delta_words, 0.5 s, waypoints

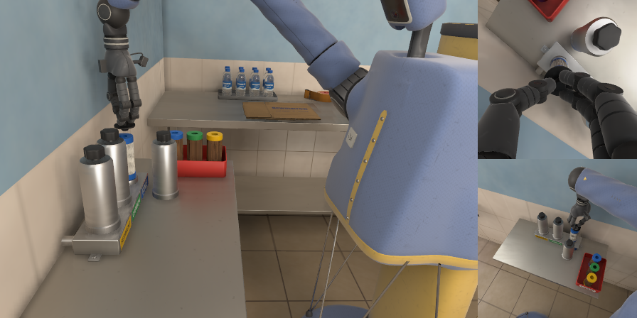R -303 280 938, 1 100 1, 68 0 -74, 4, tips 0 -14 176, 15 12 178, -15 14 178. Base. Camera 511, 2 39 92, 100 -5 0

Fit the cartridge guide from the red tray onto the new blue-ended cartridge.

R left 4 down 10 near 7 tipaway 0 close 4t500507498i500495498m500495498 B500500500
